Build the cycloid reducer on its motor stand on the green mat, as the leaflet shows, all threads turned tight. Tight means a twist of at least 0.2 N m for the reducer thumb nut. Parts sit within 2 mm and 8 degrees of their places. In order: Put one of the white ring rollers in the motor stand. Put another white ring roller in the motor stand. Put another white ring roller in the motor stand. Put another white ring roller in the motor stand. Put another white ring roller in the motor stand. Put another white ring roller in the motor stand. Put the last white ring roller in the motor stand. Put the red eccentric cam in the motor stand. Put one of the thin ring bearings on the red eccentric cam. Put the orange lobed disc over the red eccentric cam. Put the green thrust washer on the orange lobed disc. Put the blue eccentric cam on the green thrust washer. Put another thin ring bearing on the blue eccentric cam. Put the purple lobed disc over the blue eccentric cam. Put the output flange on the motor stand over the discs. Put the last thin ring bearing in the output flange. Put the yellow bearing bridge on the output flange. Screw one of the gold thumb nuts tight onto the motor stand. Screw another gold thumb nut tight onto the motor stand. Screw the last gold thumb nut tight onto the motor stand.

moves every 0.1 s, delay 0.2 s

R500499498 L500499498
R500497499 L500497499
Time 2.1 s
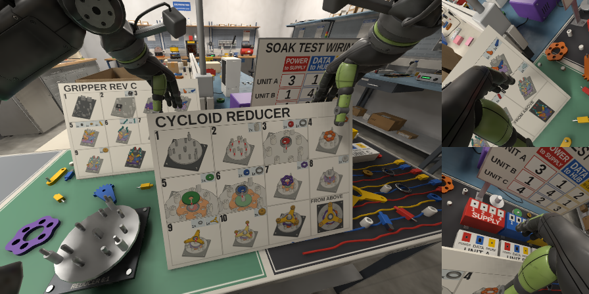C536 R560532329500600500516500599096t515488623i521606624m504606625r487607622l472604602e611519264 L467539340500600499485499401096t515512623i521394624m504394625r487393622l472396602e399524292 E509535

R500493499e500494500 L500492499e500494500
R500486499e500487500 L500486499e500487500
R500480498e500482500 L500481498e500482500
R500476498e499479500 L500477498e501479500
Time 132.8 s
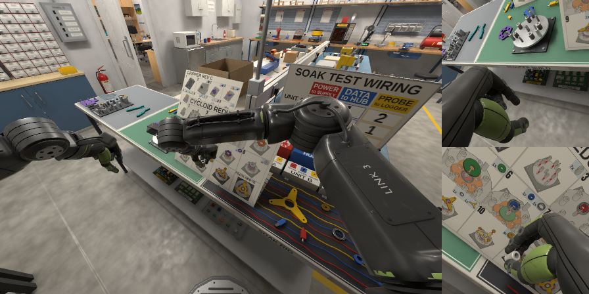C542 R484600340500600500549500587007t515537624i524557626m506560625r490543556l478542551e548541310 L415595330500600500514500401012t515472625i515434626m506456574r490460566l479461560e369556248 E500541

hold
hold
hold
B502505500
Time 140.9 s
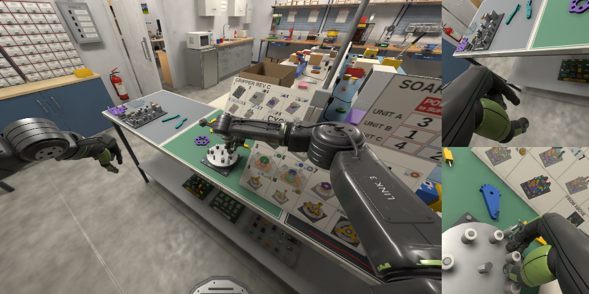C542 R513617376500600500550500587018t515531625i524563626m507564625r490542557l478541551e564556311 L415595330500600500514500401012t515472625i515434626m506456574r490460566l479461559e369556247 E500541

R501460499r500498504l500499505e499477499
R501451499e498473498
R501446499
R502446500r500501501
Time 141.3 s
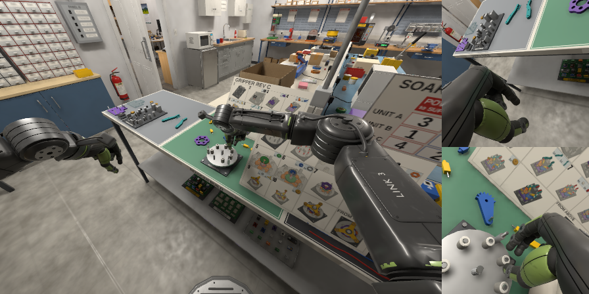C542 R513606376500600500550500587018t515531625i524564626m506563625r490539563l479539557e565550311 L415595330500600500514500401012t515472625i515434626m506456574r490460566l479461559e369556247 E500541

R502447500r500501501
R501447499r500501501
R501447499r500501501e490474494
R502447499e490474492
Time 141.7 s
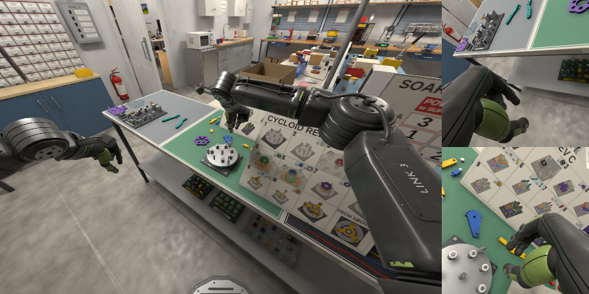C542 R513583376500600500550500587018t515531625i524564626m506563625r490540565l478539559e564539309 L415595330500600500514500401012t515472625i515434626m506456574r490460566l479461559e369556247 E500541

R510451496501501501500e498477492
R521459492
R536474487501502501500
R548490483501502502500
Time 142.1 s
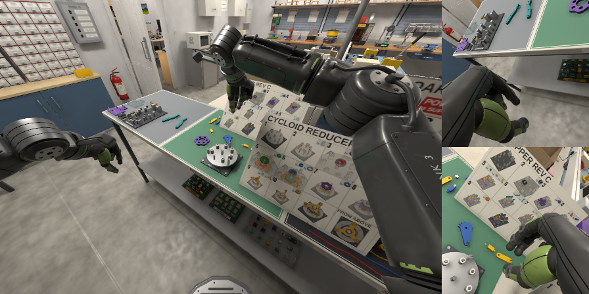C542 R515561376500600500550500587018t515531625i524564626m506563625r490540566l478539560e563528306 L415595330500600500514500401012t515472625i515434626m506456574r490460566l479461559e369556247 E500541

R552498482501502502500
R552499482501503502500e549502483
R550499481501503502500e546502480
R550499481501502502500e545506478
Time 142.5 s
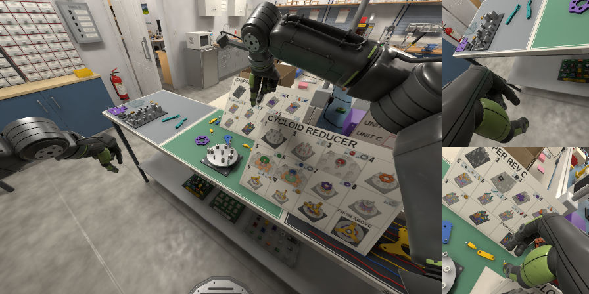C542 R533554370497600502553500585018t515531625i524564626m506563625r490540566l478539560e581526302 L415594330500600500514500401012t515472625i515434626m506456574r490460566l479461559e369556247 E500541

R551499481501502502500e541508477
R551499482500502501500e538509475
R551499482500502501500e536510473
R551499482501503502500e534511471
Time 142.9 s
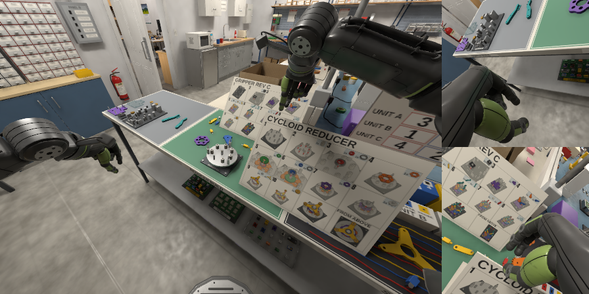C542 R555554362494600505556500583018t515531625i524564626m506563625r490540566l478539560e601528292 L414595330500600500514500401012t515472625i515434626m506456574r490460566l479461559e369556247 E500541

R552499481501503502500e532512469
R551499481501502502500
R550499481501502502500
R550500482501503501500
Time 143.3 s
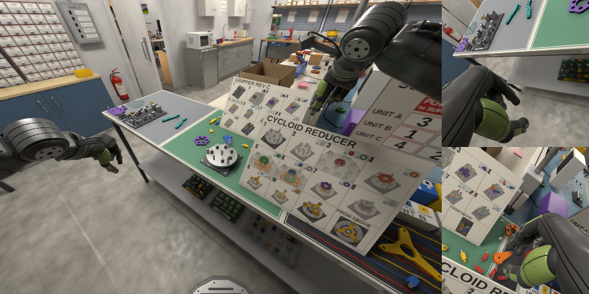C542 R577555355492599506559500581018t515531625i524564626m506563625r490540566l478539560e616533279 L414595330500600500514500401012t515472625i515434626m506456574r490460566l479461559e368556247 E500541

R550499482501503501500
R550499482501502501500
R551499481501502502500
R550499481502503502500
